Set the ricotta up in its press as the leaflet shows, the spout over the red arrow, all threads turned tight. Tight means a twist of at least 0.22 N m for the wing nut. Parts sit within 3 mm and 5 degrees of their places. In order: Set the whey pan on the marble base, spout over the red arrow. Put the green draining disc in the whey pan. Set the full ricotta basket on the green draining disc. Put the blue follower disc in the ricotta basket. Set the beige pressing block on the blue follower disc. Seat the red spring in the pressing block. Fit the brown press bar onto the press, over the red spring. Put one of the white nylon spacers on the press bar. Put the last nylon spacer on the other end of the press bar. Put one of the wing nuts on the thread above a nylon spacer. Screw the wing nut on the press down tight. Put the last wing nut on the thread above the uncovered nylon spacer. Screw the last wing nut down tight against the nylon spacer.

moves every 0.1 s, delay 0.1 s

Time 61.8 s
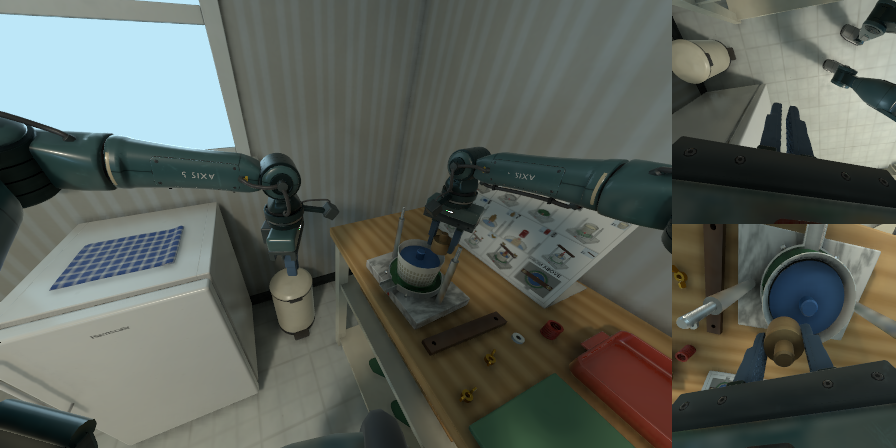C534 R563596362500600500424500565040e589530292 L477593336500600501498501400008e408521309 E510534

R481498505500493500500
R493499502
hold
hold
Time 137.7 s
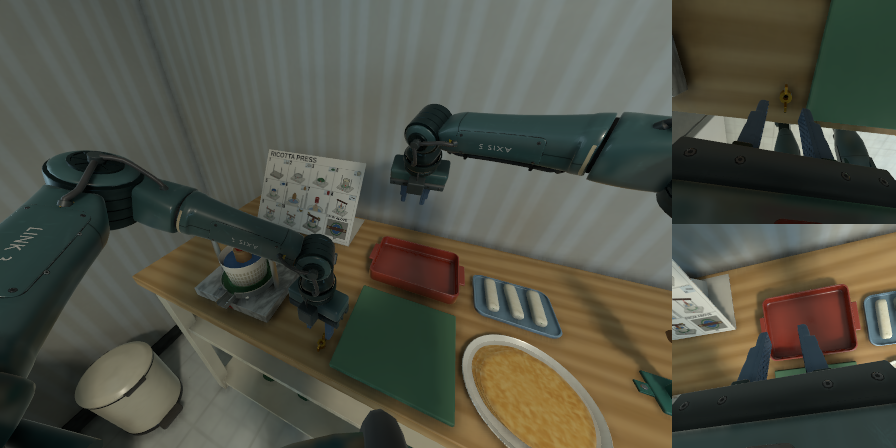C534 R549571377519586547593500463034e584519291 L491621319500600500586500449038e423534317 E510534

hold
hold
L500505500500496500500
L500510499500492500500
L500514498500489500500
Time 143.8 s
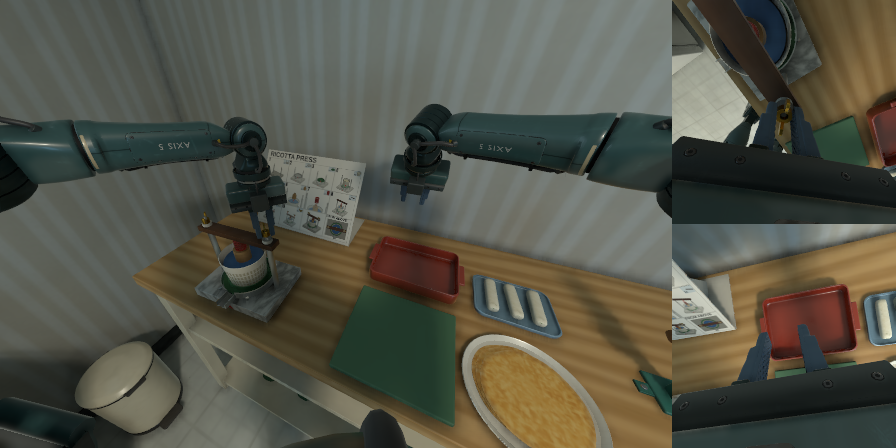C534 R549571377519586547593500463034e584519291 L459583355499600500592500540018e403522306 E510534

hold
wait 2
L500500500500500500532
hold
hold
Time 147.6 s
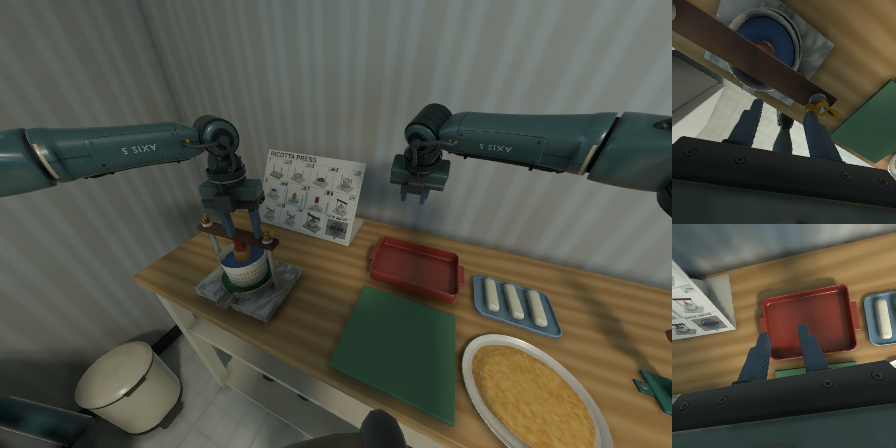C534 R549571377519586547593500463034e584519291 L448581355501600500600499492050e395524301 E510534

L504500520501505501500
L509500519501505501500
L515500513501505500500
L518500504500505500500
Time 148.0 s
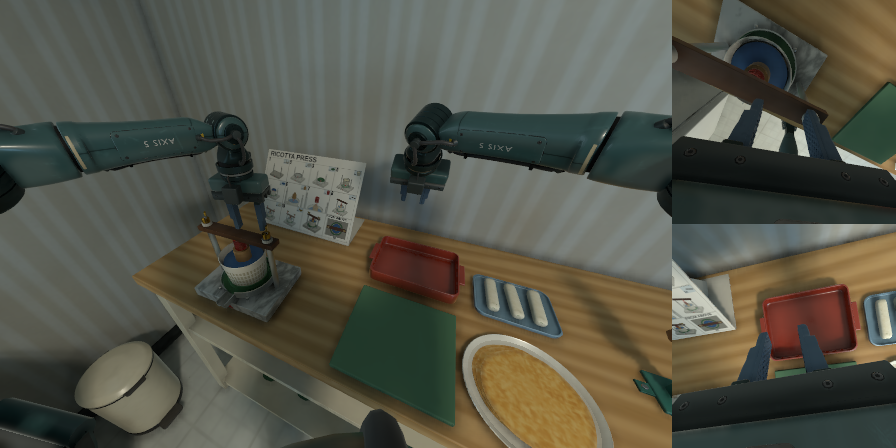C534 R549571377519586547593500463034e584519291 L451581361500600500599500485049e401523305 E510534

L517500495500505500500
L515500488500505500500
L508500484500505499500
L501500483500506499500
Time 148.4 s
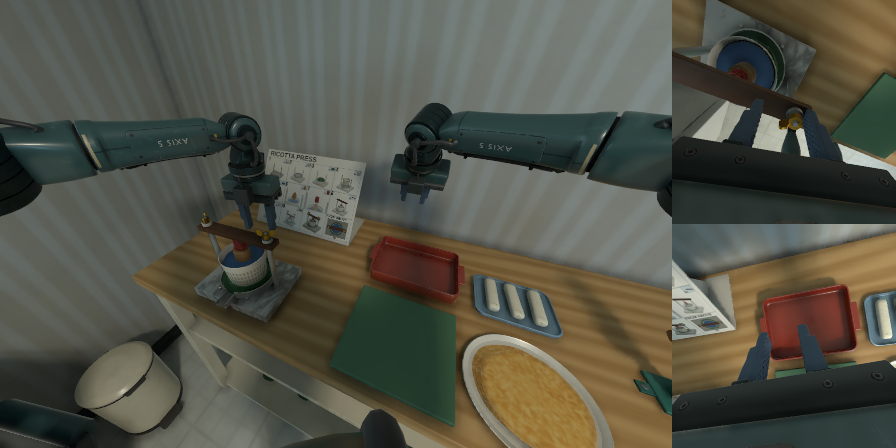C534 R549571377519586547593500463034e584519291 L456581358500600500597500478050e402523305 E510534

L495500483500506500500
L491500484500506500500
L486501491500505500500
L482501500499505500500
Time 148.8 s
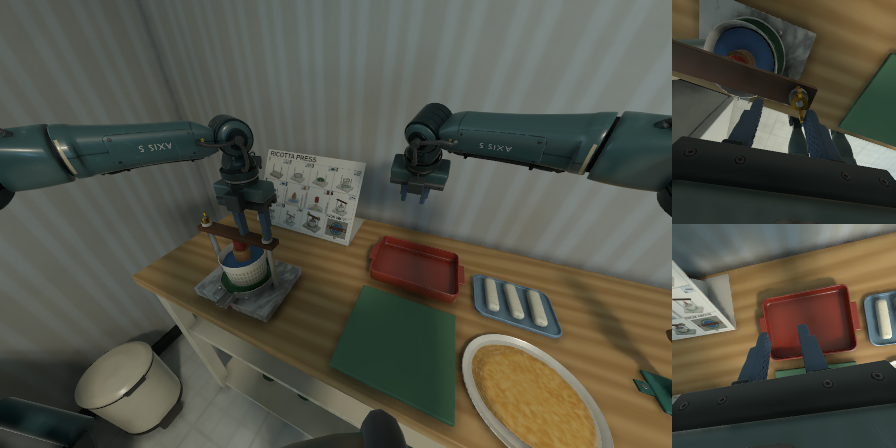C534 R549570377519586547593500463034e584519291 L453581353500600501595500470050e396524302 E510534

L483501508499505500500
L486500514500505500500
L493500518500505501500
L501500519500505501500
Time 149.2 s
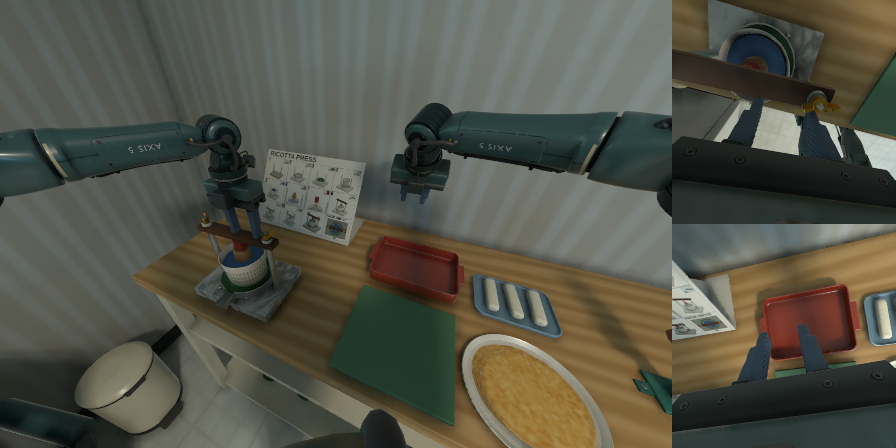C534 R550570377519586547593500463034e585519291 L448581357500600500593500462050e396525302 E510534

L507500519500505500500
L510500519501505500500e516496510
L515500512501505500500
L519500503501505500500
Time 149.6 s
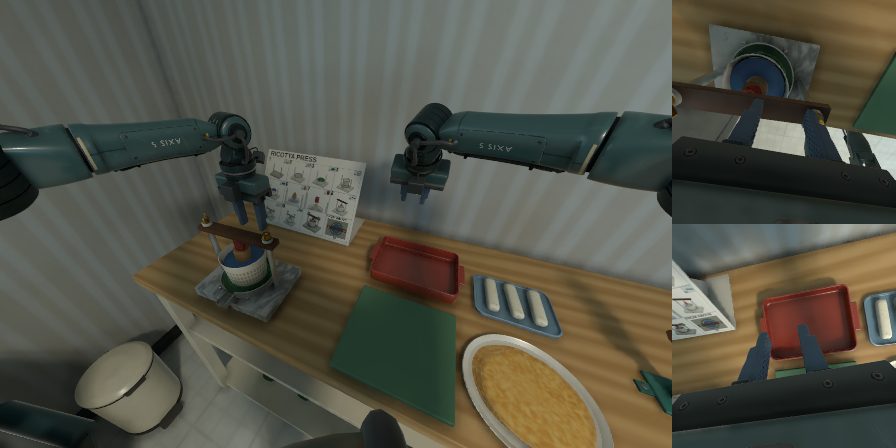C534 R549571377519586547593500463034e584519291 L452581364500600500589500455050e403524306 E510534

L519500494500506500500
L516500489500506500500
L508500485500505500500
L499500483500505500500
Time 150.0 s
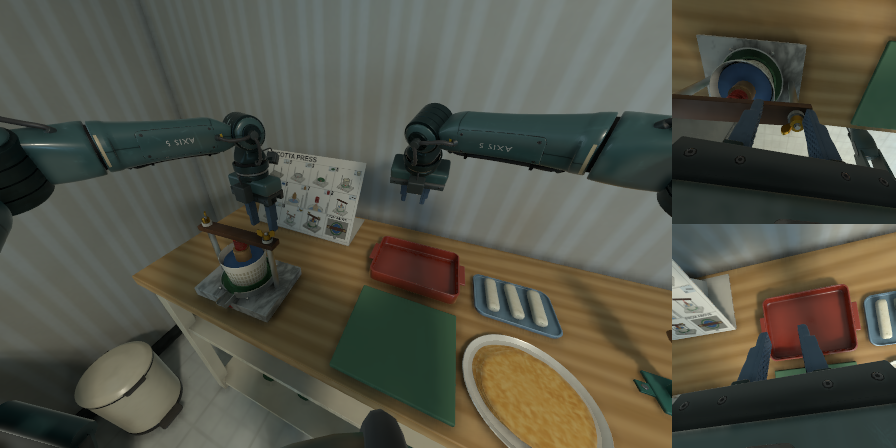C534 R549571377519586547593500463034e584519291 L457581360500600500585500448050e404523306 E510534

L493501484500505499500
L489501485499505500500
L486500491499506500500
L483500499500506500500
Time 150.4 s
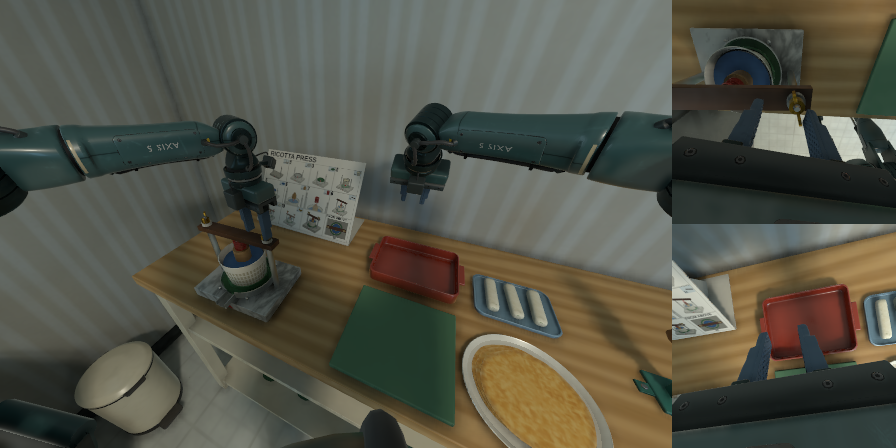C534 R549571377519586547593500463034e584519291 L454581355500600500581500442050e398524303 E510534

L483500507500505500500
L486500513500505500500
L494500518500505500500
L503500520500505501500
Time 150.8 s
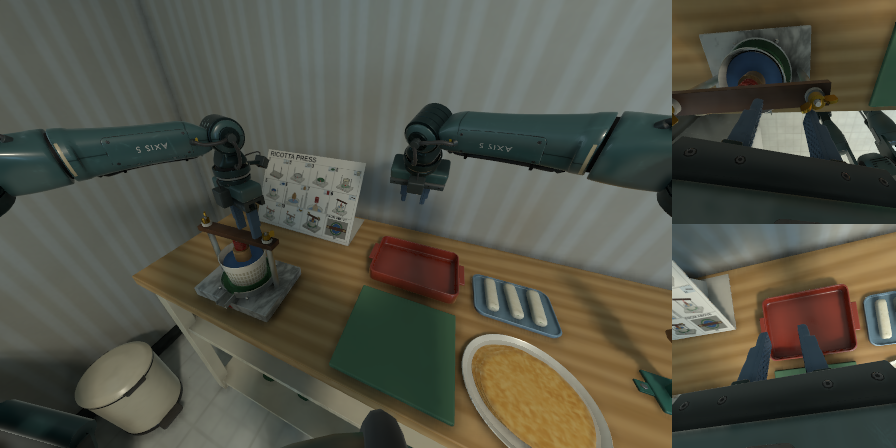C534 R549570377519586547593500463034e584519291 L449581359501600500576499436050e398525303 E510534

L510500518500505501500
L513500515501505500500
L516500511501505500500
L519500507501505500500
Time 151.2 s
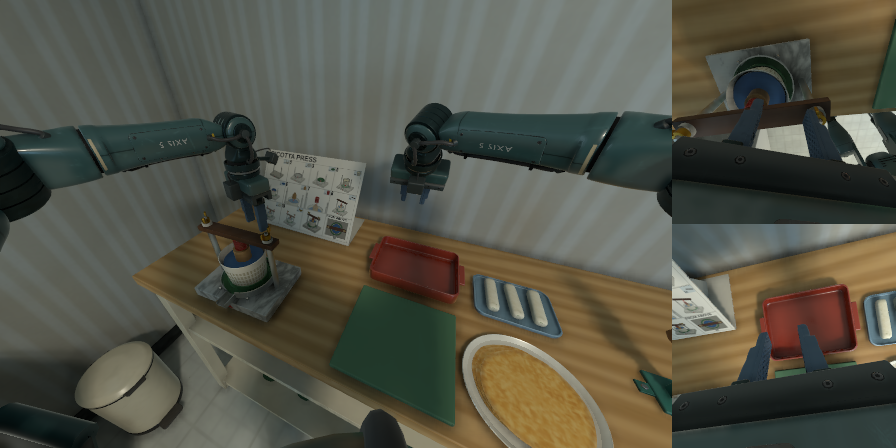C534 R550571377519586547593500463034e585519291 L454582365500600500571500430050e404525308 E510534

L519500506500503500500
L517500507
L515500497
L513501486e498494497
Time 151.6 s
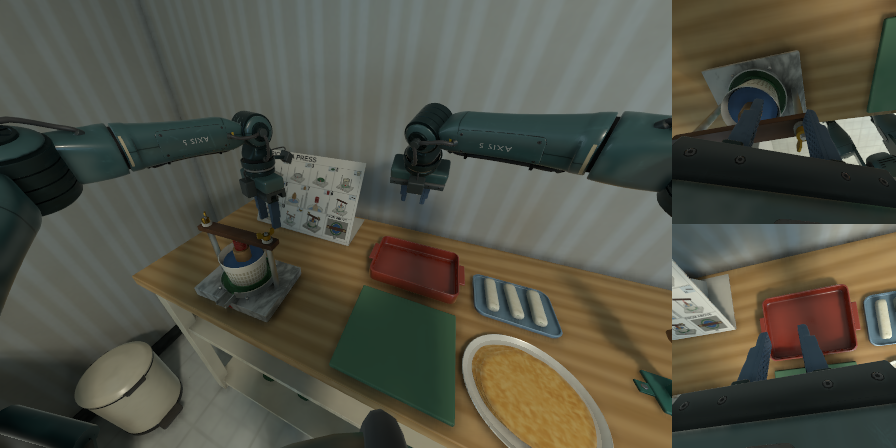C534 R549571377519586547593500463034e584519291 L461582366500600500569500428050e410525310 E510534

L507500486
hold
hold
hold
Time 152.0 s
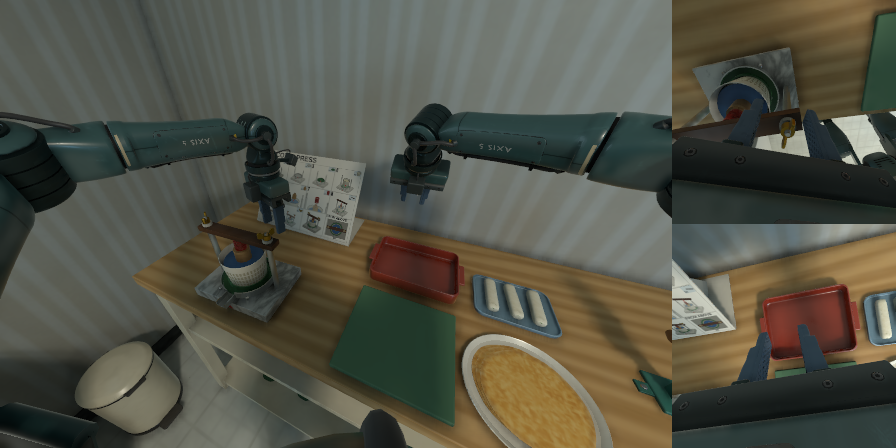C534 R549571377519586547593500463034e584519291 L463582363500600500569500428050e409524310 E510534

L496501490
L492502480
L491505480
L493507486
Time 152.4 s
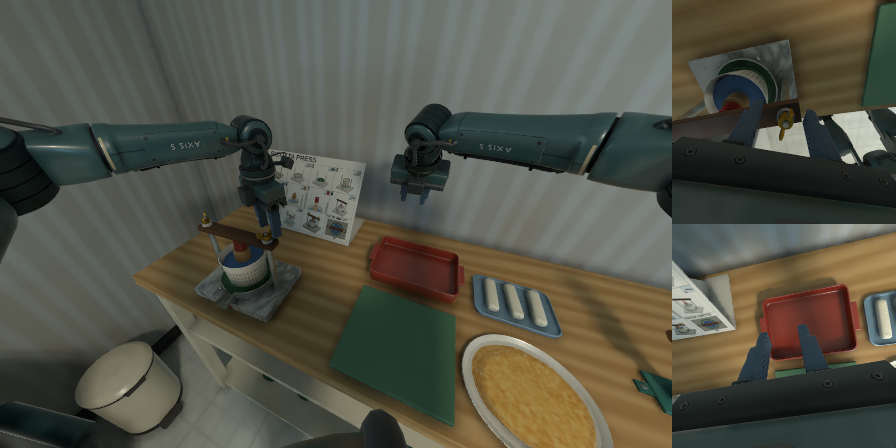C534 R550571377519586547593500463034e585519291 L460583357500600500569500428050e404524307 E510534

L497505493
hold
hold
L500500500500500500460
L500500500500501500460
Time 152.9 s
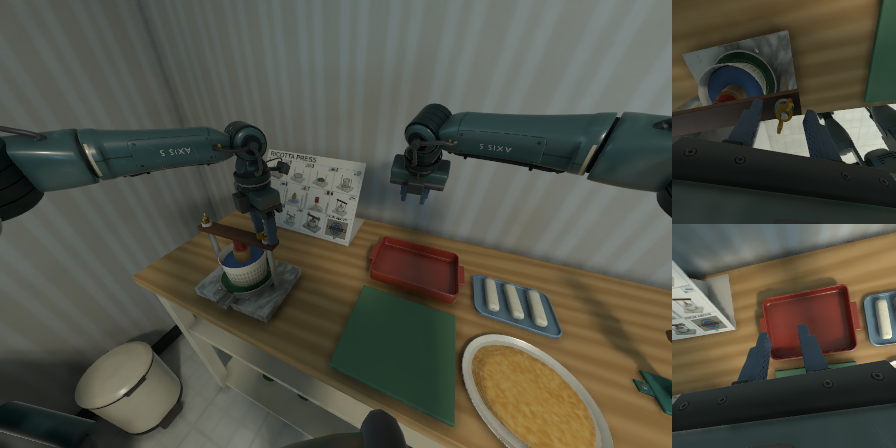C534 R549571377519586547593500463034e584519291 L459584355500600500569500428050e402525306 E510534

L500500500500500500460
L500500500500500500462
hold
hold
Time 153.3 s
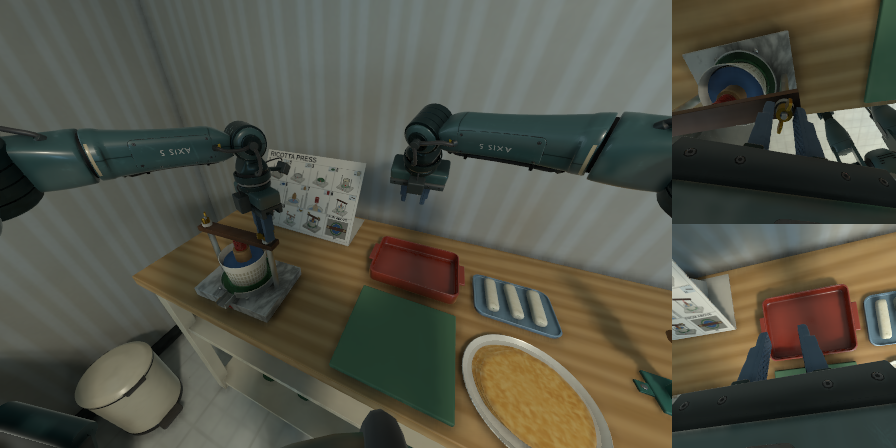C534 R549571377519586547593500463034e584519291 L459584355500600500569500428019e402525306 E510534

hold
hold
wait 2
L500500500500523500500
L500500500500546500500
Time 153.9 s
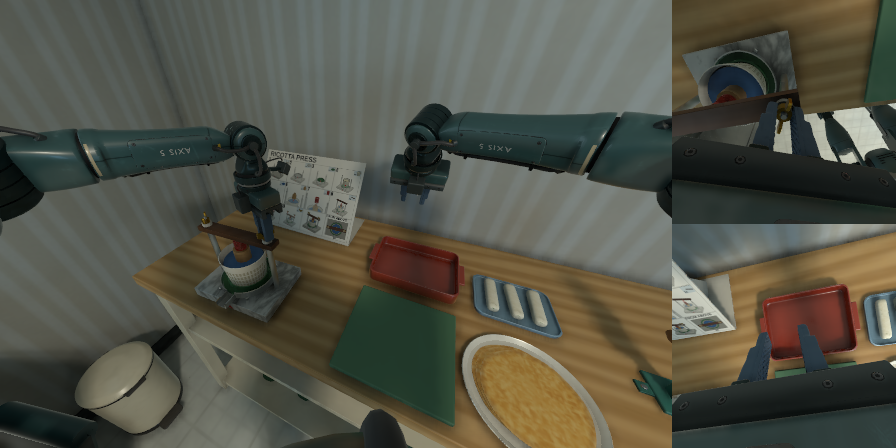C534 R549571377519586547593500463034e584519291 L459584355500600500561500421018e402525306 E510534

L500500500500556500500
L500500500500557500500e500503501
L500500500500557501500
L500500500500557501500
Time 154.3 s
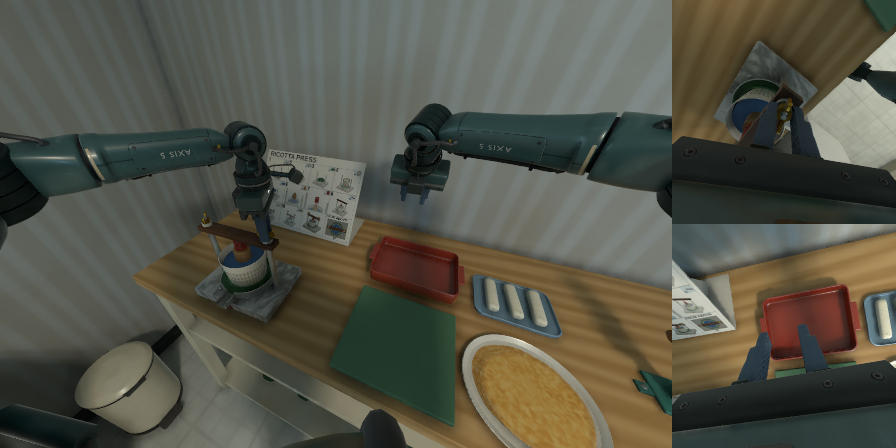C534 R549571377519586547593500463034e584519291 L459584355500600500484500401018e401527306 E510534

L500500500500557500500
L500500499500557500500e499502500
L500500499500557500500
L499500499500556500500
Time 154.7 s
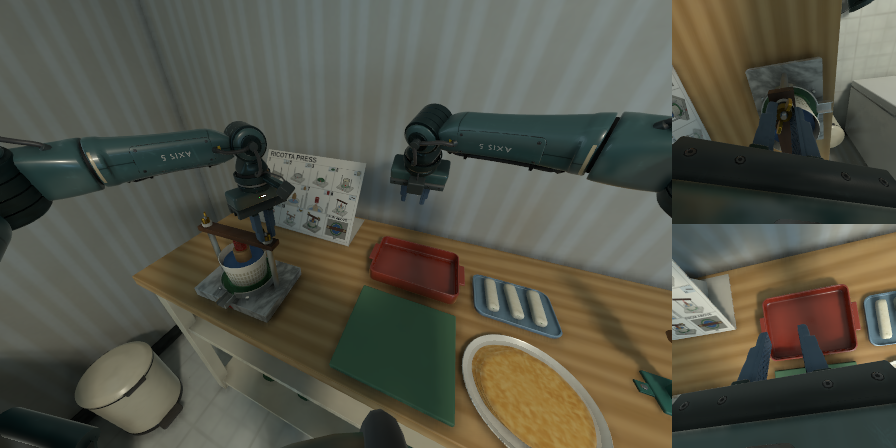C534 R549571377519586547593500463034e584519291 L459584355500600500417500444018e401528306 E510534

L499500500499548500500
L499500500499540501500
L499500500500536501500e501499500
L499500499500533500500
